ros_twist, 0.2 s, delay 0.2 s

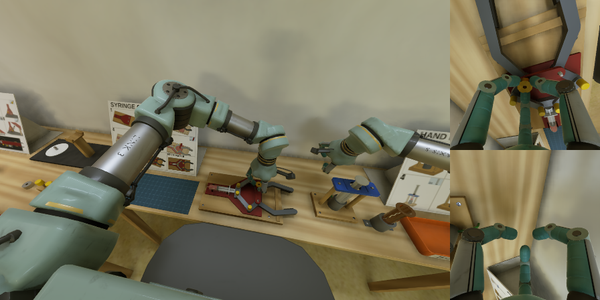R 572 -324 120, 44 -8 -89, 80 -42 43, 29, tips 0 -22 133, 19 11 132, -19 11 133. L 454 -63 57, 0 0 -100, -98 -21 0, 19, tips 0 17 145, 15 -9 145, -15 -8 146. Base. Camera 107 12 580, 70 12 -71, 17 -98 0

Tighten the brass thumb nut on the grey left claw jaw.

right_twist: {linear: {x: 0.000, y: 0.000, z: 0.000}, angular: {x: 0.00, y: 0.00, z: 0.00}}
right_gripper: {position: 0.029}
right_thumb: {thumb_x: 0.000, thumb_y: 0.000, thumb_z: 0.000}
right_index: {index_x: 0.000, index_y: 0.000, index_z: 0.000}
right_middle: {middle_x: 0.000, middle_y: 0.000, middle_z: 0.000}
left_twist: {linear: {x: 0.002, y: -0.003, z: 0.000}, angular: {x: 0.00, y: 0.00, z: -1.92}}
left_gripper: {position: 0.006}
left_thumb: {thumb_x: 0.000, thumb_y: 0.065, thumb_z: 0.030}
left_index: {index_x: 0.082, index_y: -0.059, index_z: 0.050}
left_middle: {middle_x: -0.094, middle_y: -0.037, middle_z: 0.050}
cmd_vel: {linear: {x: 0.000, y: 0.000}, angular: {z: 0.00}}
